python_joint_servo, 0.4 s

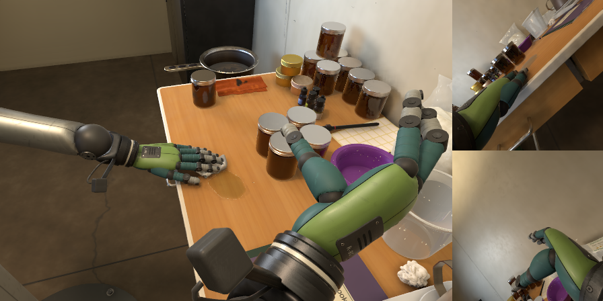R joints -7 42 -11 100 26 24 89, 538 -277 1001, 55 83 9, 75 -54 38, 96, tips 15 -12 123, 21 106 124, 4 106 125, -13 107 122, -28 104 102. L joints -7 4 -26 81 -14 -14 13, 456 35 630, 37 -10 -93, -84 40 -37, 30, tips 56 -104 74, 23 -144 96, -4 -153 101, -18 -144 97, -40 -120 88. Camera 314 -427 1181, 36 64 -68, 87 -49 1
right.servo_j([-0.116, 0.731, -0.186, 1.753, 0.453, 0.419, 1.547])
right.gripper.move(0.096)
right.move_thumb(0.015, -0.012, 0.123)
right.move_index(0.021, 0.106, 0.124)
right.move_middle(0.004, 0.106, 0.125)
right.move_ring(-0.013, 0.107, 0.122)
right.move_little(-0.028, 0.104, 0.102)
left.servo_j([-0.120, 0.077, -0.451, 1.407, -0.244, -0.246, 0.218])
left.gripper.move(0.030)
left.move_thumb(0.056, -0.104, 0.074)
left.move_index(0.023, -0.144, 0.096)
left.move_middle(-0.004, -0.153, 0.101)
left.move_ring(-0.018, -0.144, 0.097)
left.move_little(-0.040, -0.120, 0.088)

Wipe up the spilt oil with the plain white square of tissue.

right.servo_j([-0.114, 0.732, -0.188, 1.750, 0.453, 0.420, 1.549])
left.servo_j([-0.165, -0.019, -0.440, 1.405, -0.344, -0.304, 0.188])
left.gripper.move(0.016)
left.move_thumb(0.056, -0.103, 0.075)
left.move_index(0.029, -0.140, 0.101)
left.move_middle(0.008, -0.144, 0.112)
left.move_little(-0.040, -0.123, 0.085)
